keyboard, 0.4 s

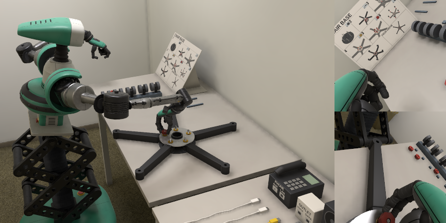R -36 890 1515, 0 100 -1, -75 1 66, 21, tips 15 30 124, 25 65 126, 6 66 126, -10 41 60, -21 40 55. L -425 771 2196, 1 100 1, -99 1 -12, 21, tips 17 -22 107, 17 -72 108, 7 -44 75, -9 -40 66, -22 -39 60. Base. Camera 954, -1 46 89, 100 3 0

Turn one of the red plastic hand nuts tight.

R> d1 r1 s1 e49 x15 thumb 0 1 -1 index 0 -1 0 middle 0 -1 0 ring 0 1 -2 little 0 0 -1
